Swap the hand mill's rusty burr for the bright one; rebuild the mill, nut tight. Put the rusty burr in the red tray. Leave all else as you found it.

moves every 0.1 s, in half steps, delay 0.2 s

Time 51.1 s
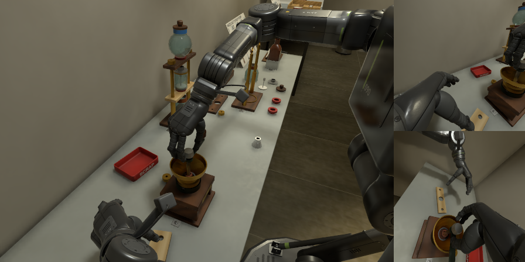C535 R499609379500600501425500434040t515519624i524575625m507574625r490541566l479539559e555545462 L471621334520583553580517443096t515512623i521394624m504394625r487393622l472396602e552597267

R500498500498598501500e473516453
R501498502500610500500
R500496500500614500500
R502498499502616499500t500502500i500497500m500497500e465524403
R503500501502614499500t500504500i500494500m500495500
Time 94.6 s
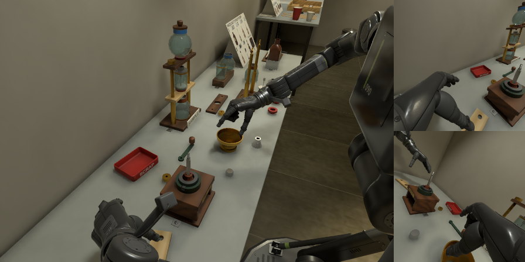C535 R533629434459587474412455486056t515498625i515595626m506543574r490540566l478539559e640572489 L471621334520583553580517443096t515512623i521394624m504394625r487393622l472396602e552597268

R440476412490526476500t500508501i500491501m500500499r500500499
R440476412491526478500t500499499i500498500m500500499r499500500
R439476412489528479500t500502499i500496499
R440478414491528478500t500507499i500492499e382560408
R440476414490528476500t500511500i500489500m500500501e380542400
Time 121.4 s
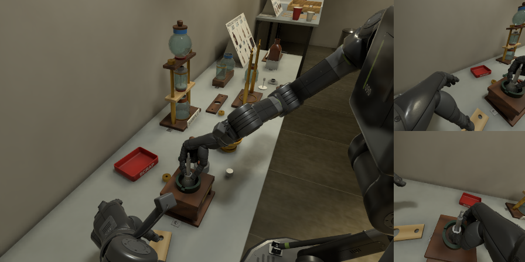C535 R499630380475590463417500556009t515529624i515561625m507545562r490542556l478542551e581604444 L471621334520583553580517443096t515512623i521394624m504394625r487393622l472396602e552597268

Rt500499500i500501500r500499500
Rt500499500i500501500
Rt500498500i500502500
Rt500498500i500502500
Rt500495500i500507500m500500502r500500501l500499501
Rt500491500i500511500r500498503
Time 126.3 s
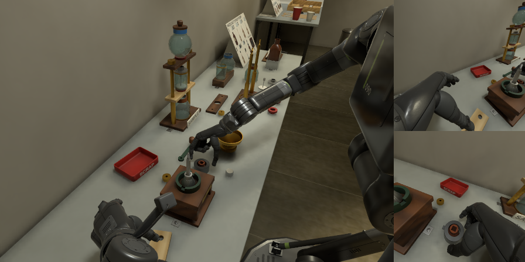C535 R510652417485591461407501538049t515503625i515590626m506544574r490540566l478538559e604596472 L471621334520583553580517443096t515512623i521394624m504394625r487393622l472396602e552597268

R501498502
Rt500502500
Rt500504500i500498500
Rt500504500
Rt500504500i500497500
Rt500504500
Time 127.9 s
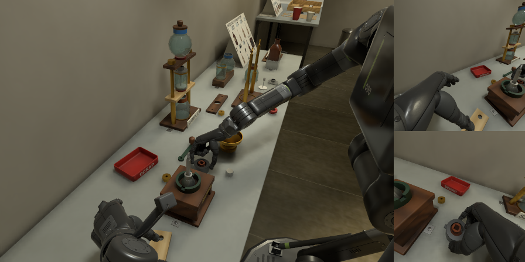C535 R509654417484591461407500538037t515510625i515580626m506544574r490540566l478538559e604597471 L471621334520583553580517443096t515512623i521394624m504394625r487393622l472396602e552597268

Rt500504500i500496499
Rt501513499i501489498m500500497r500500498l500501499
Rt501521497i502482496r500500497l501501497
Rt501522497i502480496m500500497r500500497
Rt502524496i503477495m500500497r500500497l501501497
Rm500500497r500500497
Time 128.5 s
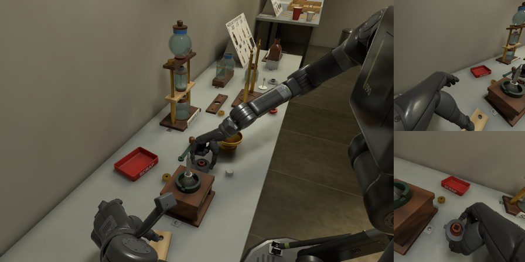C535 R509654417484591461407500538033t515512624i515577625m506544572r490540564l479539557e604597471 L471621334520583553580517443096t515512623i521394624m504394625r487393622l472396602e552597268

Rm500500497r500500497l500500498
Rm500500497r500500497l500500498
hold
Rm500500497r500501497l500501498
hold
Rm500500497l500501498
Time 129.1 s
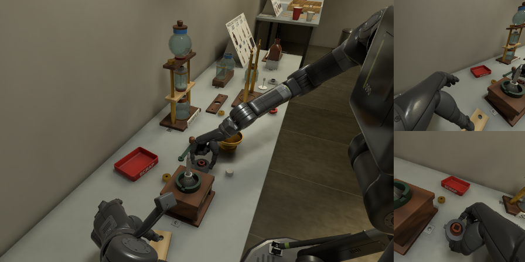C535 R509654417484591461407500538033t515512624i516577625m506544566r490540559l479540553e604597471 L471621334520583553580517443096t515512623i521394624m504394625r487393622l472396602e552597268

R503494501
R503476501m500501498r499501499l500501499
R500454500e491480518
R499434498
R500422496
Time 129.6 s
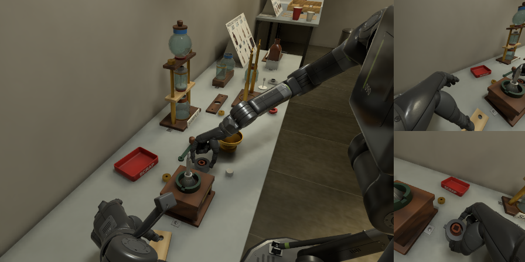C535 R510651417484591461407500538033t515512624i516577625m506544563r490542556l478542551e604597471 L471621334520583553580517443096t515512623i521394624m504394625r487393622l472396602e552597268

R497414481
R493410465
R491406453500502500500
R490404446e443492482
R489406445500502500500e436488477
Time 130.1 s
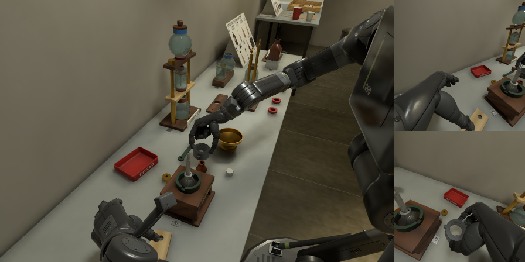C535 R508631412484591461407500538033t515512624i516577625m506545562r490542556l478542551e600592474 L471621334520583553580517443096t515512623i521394624m504394625r487393622l472396602e552597268

R489406445e433488472
R490406446500502500500e432486465
R492414450e434484464
R495432460500502500500e446484470
R497452472e461486477
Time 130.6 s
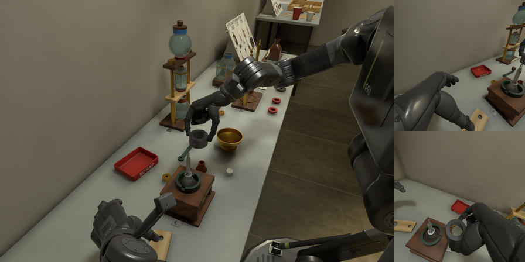C535 R505607397483591462408500540033t515512624i516577625m506545562r490542556l478542551e583590467 L471621334520583553580517443096t515512623i521394624m504394625r487393622l472396602e552597268

R500472487e478492489
hold
R502496504
R502496504498500501500
hold
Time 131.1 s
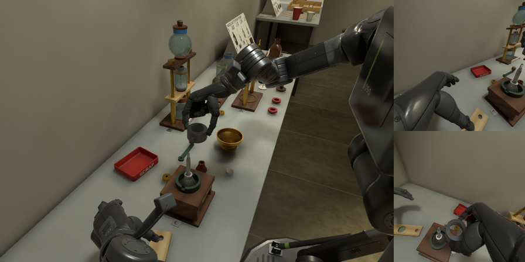C535 R504599392483591462409500541033t515512624i516577625m506545562r490542556l478542551e574587462 L471621334520583553580517443096t515512623i521394624m504394625r487393622l472396602e552597268

hold
hold
Rt504523497i502477495r500501499
hold
R504496503
hold
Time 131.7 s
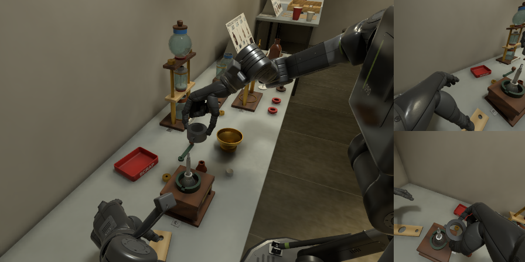C535 R504599392483591461409500541034t516512624i515577625m506545562r490542556l478542551e575587462 L471621334520583553580517443096t515512623i521394624m504394625r487393622l472396602e552597268

R504496503t501523496
hold
hold
R495496482500498500500
R485496463500496500500
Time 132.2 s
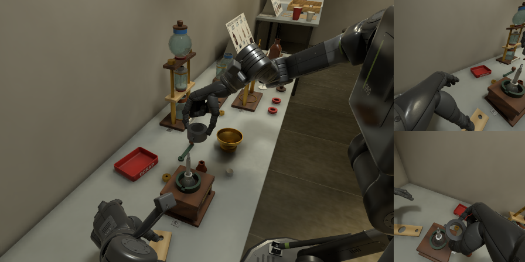C535 R504599392483591461409500541034t516512625i515577625m506545562r490543556l478542551e575587463 L471621334520583553580517443096t515512623i521394624m504394625r487393622l472396602e552597268

R478498448501494502500
R477506447501492502500
R486526460
R494546480
R500558496e518520500
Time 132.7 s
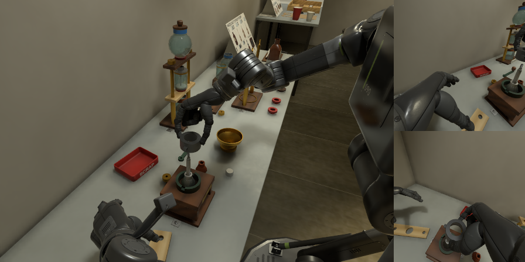C535 R499600381484591461407499536034t516512625i515577625m506545562r490543556l478542551e569587455 L471621333520583553580517443096t515512623i521394624m504394625r487393622l472396602e552597268

R503564501
R504564503t500523496
R503564501
R503556501
R503548501
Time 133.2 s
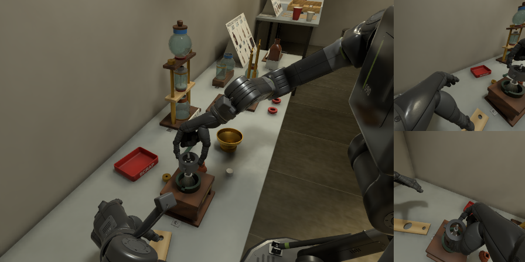C535 R499617380484591461407499536033t515512624i515577625m506545562r490543556l478542551e573593453 L471621334520583553580517443096t515512623i521394624m504394625r487393622l472396602e552597268

R504536503
R504522503
R501514502e501500502
R501512502
hold
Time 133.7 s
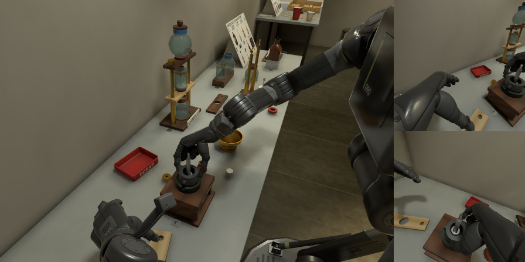C535 R499628380484591461407499536033t514512624i515577625m506545562r490543556l478542551e578598452 L471621334520583553580517443096t515512623i521394624m504394625r487393622l472396602e552597268

hold
R503496501
hold
hold
R503500501
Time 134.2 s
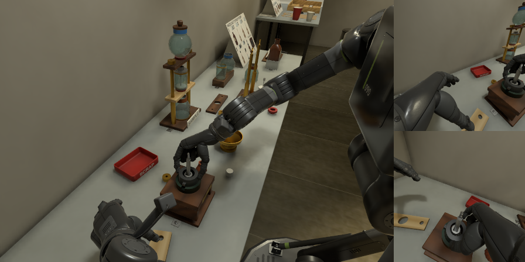C535 R499629380484591461407499536033t514512624i515577625m506545562r490543556l478542551e578598452 L471621334520583553580517443096t515512623i521394624m504394625r487393622l472396602e552597268

R503504501t503523496
R503508501
R501506502
R501502502
R503498501
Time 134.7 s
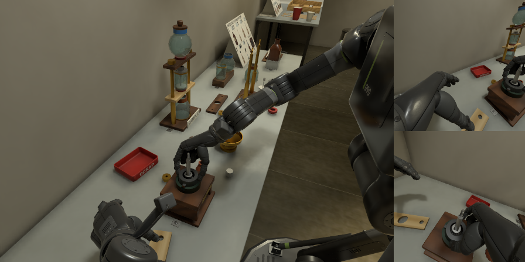C535 R499631380484591461407499536033t515512624i515577625m506545562r490543556l478542551e578598452 L471621334520583553580517443096t515512623i521394624m504394625r487393622l472396602e552597268

hold
hold
R503498501t502517498i502483497
Rt500506500i500494500
Rt500499500i500501500
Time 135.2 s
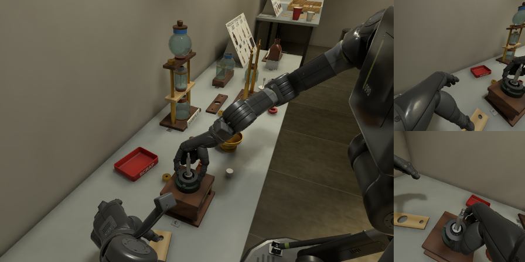C535 R499631380484591461407499536033t515512624i515577625m506545562r490543556l478542551e578598452 L471621334520583553580517443096t515512623i521394624m504394625r487393622l472396602e552597268

Rt500499500i500501500
Rt500498500i500501500
Rt500498500i500502500
Rt500495500i500506500m500500502r500499501l500499501
Rt500493500i500510500m500499506r500499502
R502498504t500495500m500498507r500500505l501498505
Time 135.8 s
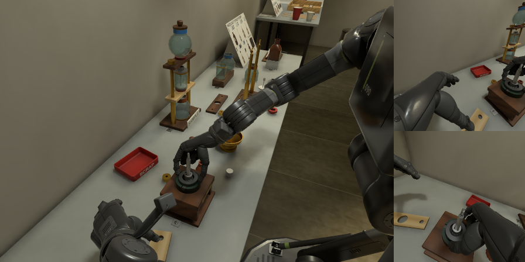C535 R499631380484591461407499536038t515509625i515580626m506545562r490543556l478542551e578598452 L471621334520583553580517443096t515512623i521394624m504394625r487393622l472396602e552597268

Rt500498500i500504500m500499507r500499504l501499504
Rm500500506r500499507l501499506
hold
Rr500499504l501499503
Rm500500501r500500502l500500502
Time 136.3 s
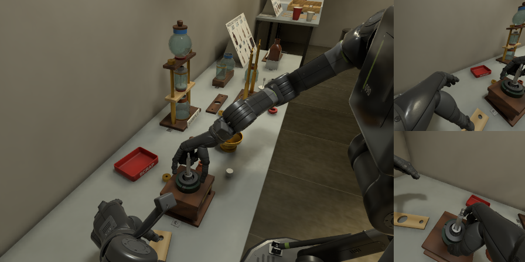C535 R499631380484591461407499536047t515504625i515589626m506543572r490541562l478540556e579598452 L471621334520583553580517443096t515512623i521394624m504394625r487393622l472396602e552597268

Rr500500501l500500501
R504496503
R507486514
R513474529
R517464541
R519462544
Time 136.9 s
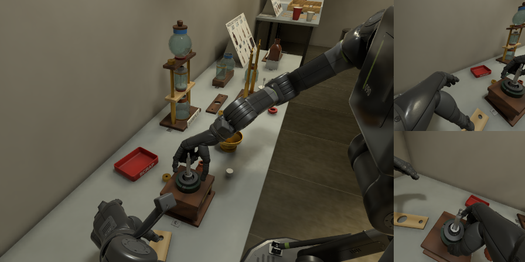C535 R499630382484591461407499536047t515504625i515589626m506543574r490540566l479539559e579598453 L471621333520583553580517443096t515512623i521394624m504394625r487393622l472396602e552597268

R517466541
R512472532e508480532
R507482519
R504492507500498500500
hold
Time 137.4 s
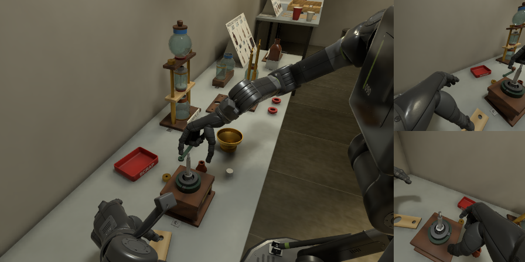C535 R503622391484591461407499536047t515504625i515589626m506543574r490540566l479539559e582594462 L471621334520583553580517443096t515512623i521394624m504394625r487393622l472396602e552597268

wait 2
Rt500499500i501503500m500500504
Rt500494500i504508500m499505523
Rt500488500i506512500m499522542
Rt500486498i506511499m500555543
Ri505508498m501552526
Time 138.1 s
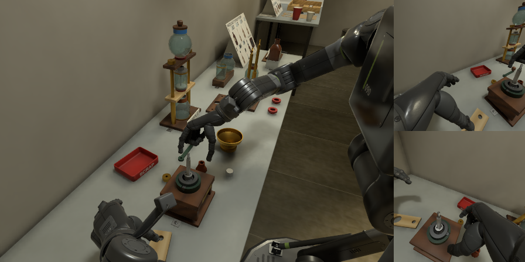C535 R503621392484591461406499535051t515502625i516593626m506543582r490540566l479539559e583593463 L471621334520583553580517443096t515512623i521394624m504394625r487393622l472396602e552597268

Rm501539507
Rm501517500
Ri501501500
hold
hold
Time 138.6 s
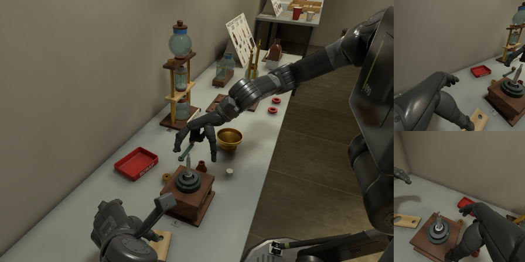C535 R503621392484591461406499535096t515488623i523606624m506604625r490540566l479539559e583593463 L471621334520583553580517443096t515512623i521394624m504394625r487393622l472396602e552597268

hold
hold
R515502517503496505500t500502501i500498501m500497500
R528506537506490511500t500506502i500497501
R545510560510482515500i500496501m500495500
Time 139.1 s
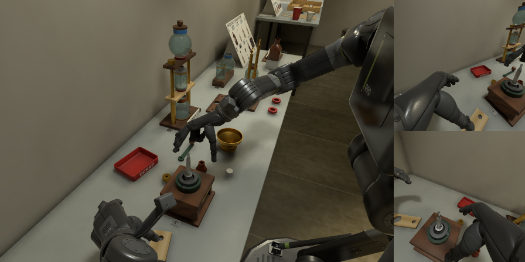C535 R503621392484591461406499535096t515488623i524606624m506606625r490540566l479539559e583593463 L471621334520583553580517443096t515512623i521394624m504394625r487393622l472396602e552597268

R553512572510478520500t500507501i500494501m500495500
R559514580512476523500t500505500i500495500m500495500
R561514579512476523500t500506500i500493500m500493500e600450570
R559514578512476523500i500491500m500490500e598440562
R557516579512476523500t500506500i500494500m500493500
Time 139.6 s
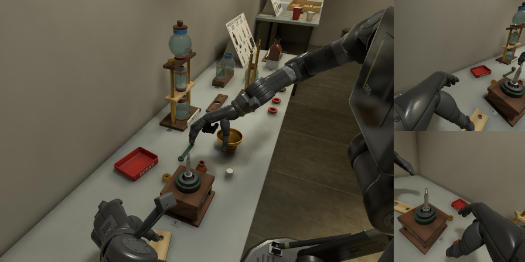C535 R515625409475591466404480517086t515497625i524598626m506599625r490540566l479539559e601588478 L471621334520583553580517443096t515512623i521394624m504394625r487393622l472396602e552597268

R557516579512476523500t500509500i500496500m500495500
R559516578514476522500t500511500i500494500m500493500
R551514568512478519500t500510500i500489500m500489500
R545512560509482518500t500503500i500498500m500497500
R538510552507484517500i500500499m500499500e565488495
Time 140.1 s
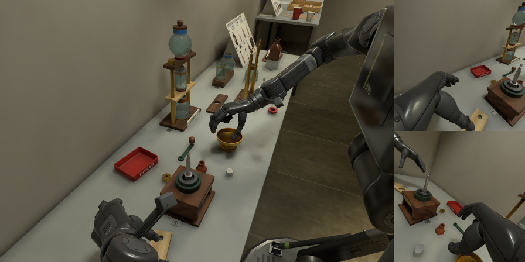C535 R530629430464588471409460493062t515509625i524587626m506587625r490540566l479539559e627573491 L471621334520583553580517443096t515512623i521394624m504394625r487393622l472396602e552597268

R537510546507484514500t500503500i500496500m500495500
R534512543508484511500t500503500i500495500m500495500
R535512545508486511500t500504500i500495500m500495500
R537512553509486513500t500507500i500495500m500495500e569538455
R545512565509482518500t500509500i500495500m500495500e565536451
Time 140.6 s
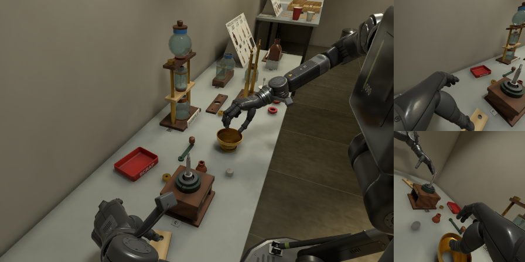C535 R540632443457585471417450476051t515514625i524580625m506579625r490540566l479539559e645571488 L471621334520583553580517443096t515512623i521394624m504394625r487393622l472396602e552597268

R545512565509482518500t500509500i500494500m500495500e551532455
R536508551508484516500t500504500i500495500m500495500e533524467
R521504532506490511500t500503500i500495500m500495500e515514481
Rt500502499i500499500m500499500e505506493
R500500500t501509498i500496499m500497499r500500499l500500499
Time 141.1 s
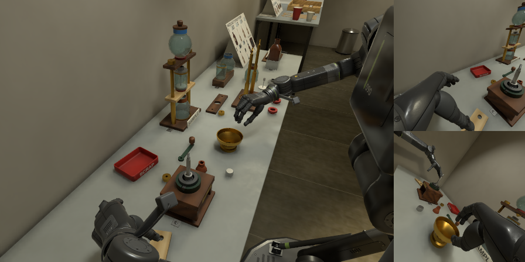C535 R550635457449581471429441461033t515524625i524572625m506571625r490540566l479539559e660580477 L471621334520583553580517443096t515512623i521394624m504394625r487393622l472396602e552597268

Rt500502500i500499500m500499500r500499500l501500500
Rt500508498i500495499m500495498r500500499l501500499
Rt499496501i500500501m500500501r500500501l500500501
hold
Rm500502501
hold
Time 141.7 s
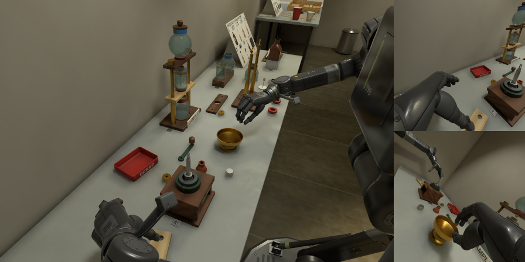C535 R550635458448581471430441460023t515529624i524568625m506567625r490540566l479539559e661581476 L471621334520583553580517443096t515512623i521394624m504394625r487393622l472396602e552597268

hold
hold
hold
R496500500
R495500498
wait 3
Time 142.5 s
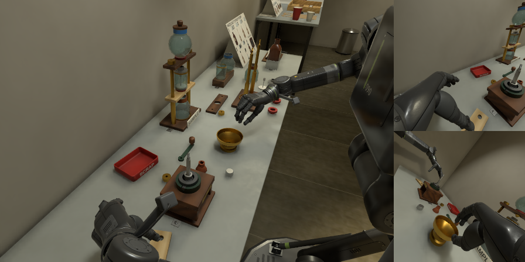C535 R550635458449581471430441460028t515526625i524569626m506569625r490540566l478539560e660581476 L471621334520583553580517443096t515512623i521394624m504394625r487393622l472396602e552597268

R497516495
R493532490
R491544487
R491546487
R492540489
R495528494502498499500
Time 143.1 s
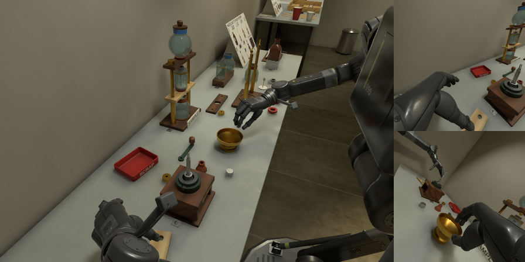C535 R549641456448581471430441460028t515526625i524569626m506569625r490540566l478539560e658585474 L471621334520583553580517443096t515512623i521394624m504394625r487393622l472396602e552597268

R496514497
hold
R500500500
Rt500504500i500495500m500497500
Rt500506500i500493500m500495500
Rt500506500i500493500m500495500
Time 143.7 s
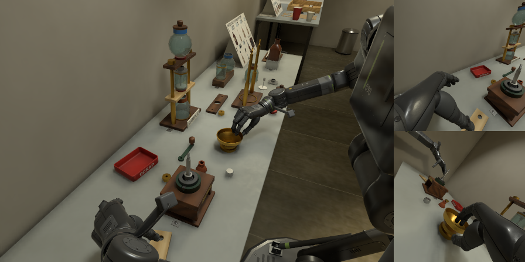C535 R547648455449581471430441459028t515526625i524569626m506569625r490540566l478539560e656590472 L471621334520583553580517443096t515512623i521394624m504394625r487393622l472396602e552597268

Rt500505500i500493500m500495500
Rt500505500i500493500m500495500
Rt500505500i500493499m500495500
Rt500505500i500492499m500495500
Rt500505500m500495500
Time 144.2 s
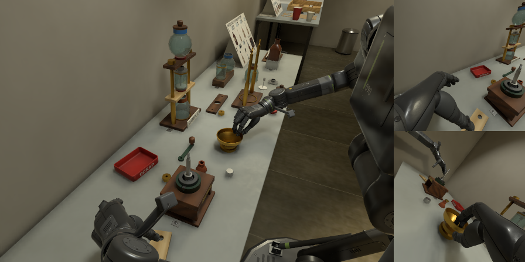C535 R548648455449581471430441459011t515533625i524558626m506561625r490540566l478539560e656590472 L471621334520583553580517443096t515512623i521394624m504394625r487393622l472396602e552597268

Rt500500499i500498500m500495500
Rt500500499i499500499m500495499
Rt501511497i498494498m500497498r500500499l501500499
Rt503529488i496486494m499490494r500500497l501500498
Rt506543477i495478490m498483489l501500497
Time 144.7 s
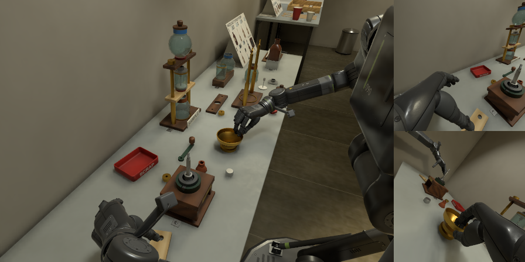C535 R548648455449581471430441459003t515535625i524553626m506554626r490540566l478539560e656590472 L471621334520583553580517443096t515512623i521394624m504394625r487393622l472396602e552597268

Rt508545472i494476487m498479487r500500497
Rt508543473i494475487r500500497l501500497
Rm497479486r500500497
Ri493476487r500500497l500500498
Rr500500497l500500498
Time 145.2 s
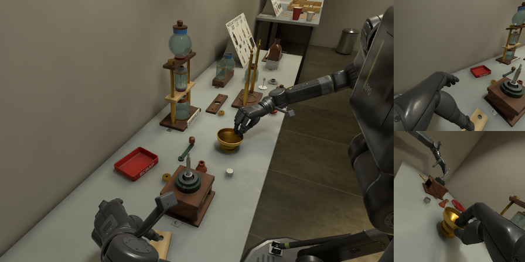C535 R548648455449581471430441459000t514541624i524551626m507554625r490540562l479539556e656590472 L471621334520583553580517443096t515512623i521394624m504394625r487393622l472396602e552597268

hold
Rr500501497l500501498
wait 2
Rr500501499l500501499
hold
R500496500
Rt509543473m497478485r499501499l500501499
hold
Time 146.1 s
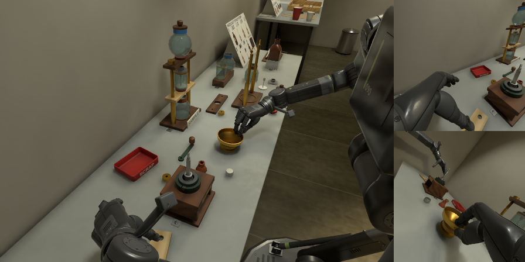C535 R548648455449581471430441459000t514540624i524551625m507554625r490541557l478541552e656590472 L471621334520583553580517443096t515512623i521394624m504394625r487393622l472396602e552597268

hold
R500476500
R498456496
R489442479
R479440459
R472444447
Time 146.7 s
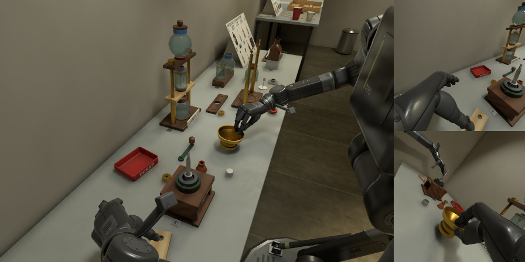C535 R547643455449581471430441459000t514540624i524551625m507554625r490542556l478542551e657587474 L471621334520583553580517443096t515512623i521394624m504394625r487393622l472396602e552597268

R467446441
R463448438
R463448438
R466450439498500501500
R468452442
